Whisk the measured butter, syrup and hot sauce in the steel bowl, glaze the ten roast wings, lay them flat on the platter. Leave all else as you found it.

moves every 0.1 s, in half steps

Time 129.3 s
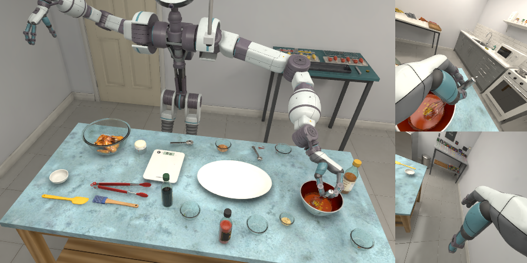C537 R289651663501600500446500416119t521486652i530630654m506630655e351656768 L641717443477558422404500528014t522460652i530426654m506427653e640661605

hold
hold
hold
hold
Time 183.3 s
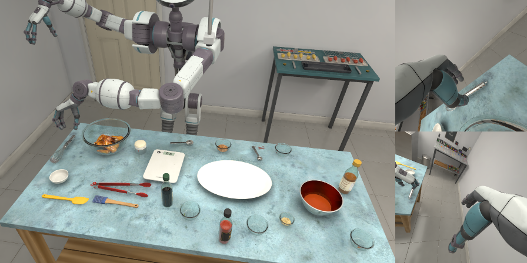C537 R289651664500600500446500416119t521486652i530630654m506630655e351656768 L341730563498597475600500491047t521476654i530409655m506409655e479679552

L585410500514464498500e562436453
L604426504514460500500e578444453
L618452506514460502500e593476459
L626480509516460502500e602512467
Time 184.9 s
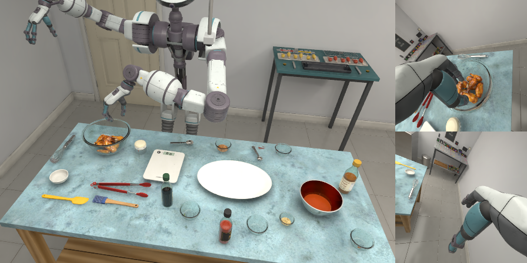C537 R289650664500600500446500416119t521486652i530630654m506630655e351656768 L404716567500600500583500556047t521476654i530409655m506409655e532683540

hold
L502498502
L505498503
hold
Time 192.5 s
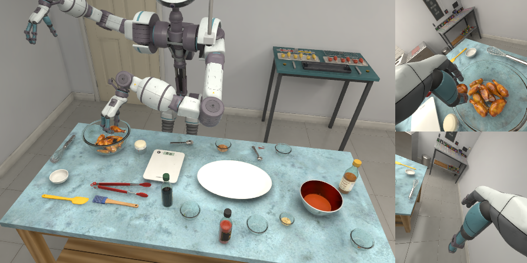C537 R290650664500600500446500416119t521486652i530630654m506630655e351656768 L402721548495600502541500591037t522471653i530409654m506417655e526692544

hold
hold
hold
hold
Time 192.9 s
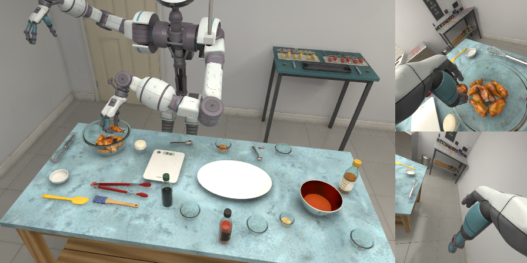C537 R290650664500600500446500416119t521486652i530630654m506630655e351656768 L402721548495600502541500591038t522471653i530409654m506418655e526692544

L533500487500498500500
L565498475500496500500
L602496461500494502500t499494499e609496501
L619494457501494504500t499495499e628490506
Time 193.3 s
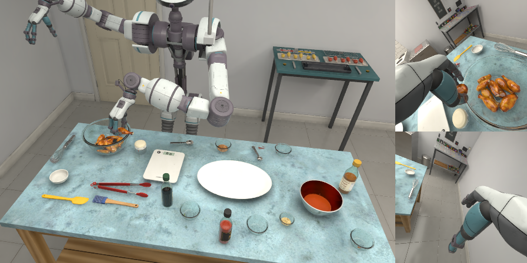C537 R289651664500600500446500416119t521486652i530630654m506630655e351656768 L416721543494600501538501592038t522471653i530409654m506418655e537692544

L631492451501494504500e641486515
L631492453500494502500e642486522
L629494454500494502500t499493499i500501500e640482531
L627494452500492502500m500506498e638480537
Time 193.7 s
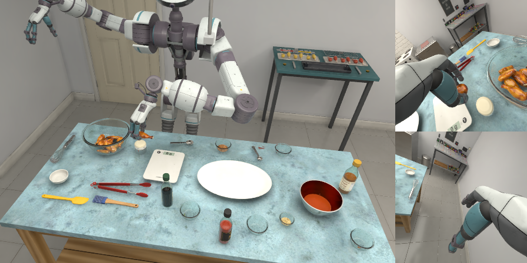C537 R290650664500600500446500416119t521486652i530630654m506630655e351656768 L442719534492600501535502594037t522471653i530409654m506417655e566689548

L627494452502492502500t499492499i500502500e636474546
L629492452500494502500t499491499i500502500m500507498e633470552
L629494452500494502500t499490498i500502500e630464561
L629496452500492502500e624464565
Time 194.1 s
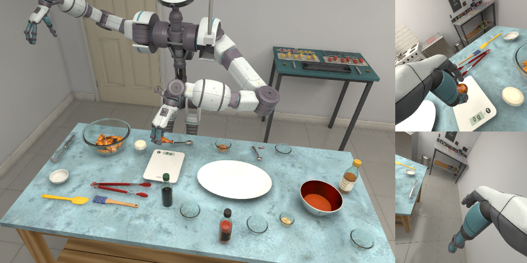C537 R290650664500600500446500416119t521486652i530630654m506630655e351656768 L468718524490599501530502595035t522469653i530411654m505417656e593684559

L629492452500492502500m501508497e617458572
L629494452500492502500t498492498e610456576
L629494452500494502500e602454579
L629496452501494504500e594452582
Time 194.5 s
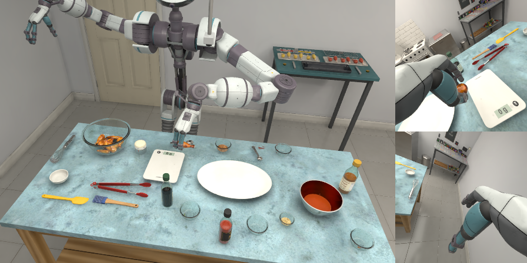C537 R289651664500600500446500416119t521486652i530630654m506630655e351656768 L494717514488599500526503597035t522469653i530412654m506417655e615675574

L629496452501492504500e584450581
L629496452501492504500
L629500454500492502500
L629502452498494502500
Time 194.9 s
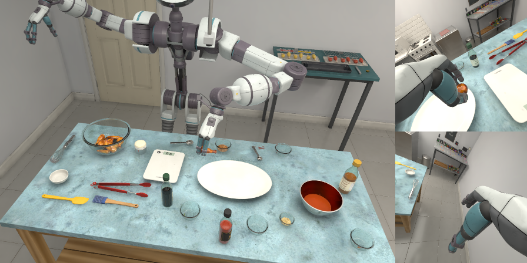C537 R290650664500600500446500416119t521486652i530630654m506630655e351656768 L520716505486599500521503598035t522469653i530412654m506417655e631665590

L628502450498494502500
L629506452498492502500
L629508452498492502500
L629510452499492504500
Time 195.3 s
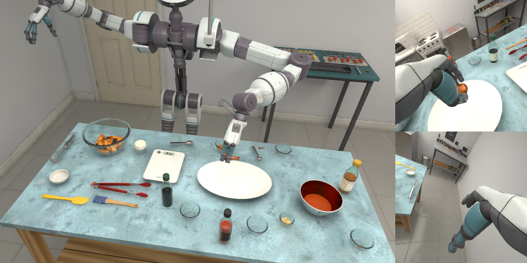C537 R290650664500600500446500416119t521486652i530630654m506630655e351656768 L546717495484599498516504599035t522469653i530412654m506417655e639657603

L627514452501494504500
L627518452498492502500
L627520454498492502500
L629520454498492502500
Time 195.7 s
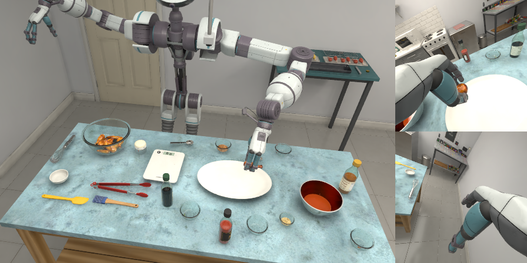C537 R289650664500600500446500416119t521486652i530630654m506630655e351656768 L572721485481598497511505599035t522469653i530412654m506417655e643653610

L629518452498494502500
L629520452498494502500
L629520452498492502500
L627520454498492500500
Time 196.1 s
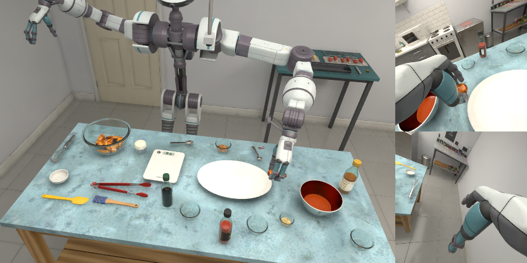C537 R290650664500600500446500416119t521486652i530630654m506630655e351656768 L598725476479598496507505600035t522469653i530412654m506417655e644652612

L627520452498492500500e494508485
L627518452498492502500e491512477
L627518452498492502500e486520472
L627522454498494500500e483528462
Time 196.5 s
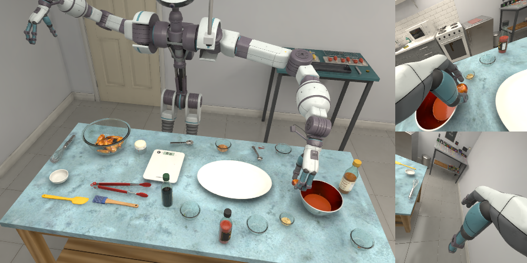C537 R290650664500600500446500416119t521486652i530630654m506630655e351656768 L623728466477597494502506600035t522469653i530412654m506417655e642655608

L617528455498496500500
L600546464498498500500
L563560475496504501500
L533578487496512501500
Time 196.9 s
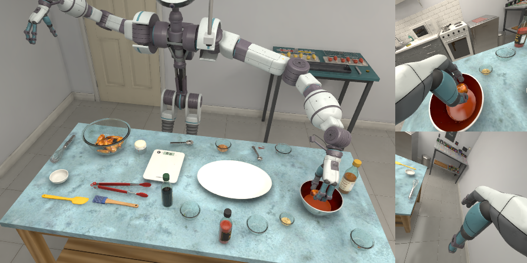C537 R290650664500600500446500416119t521486652i530630654m506630655e351656768 L641738460476597493503508600035t522469653i530412654m506417655e637663599

L508582497496514501500
L500570500496510501500
L498554500
L498546502500502498500
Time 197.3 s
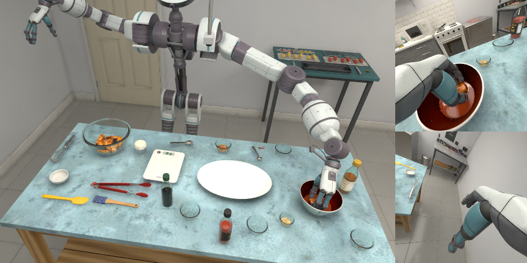C537 R290650664500600500446500416119t521486652i530630654m506630655e351656768 L641751460475596493509510599035t522469653i530412654m506417655e632672594

L500526500t498495499i500498500m500507497
Lt499495499m500506498
Lm500505499
Lt499493499
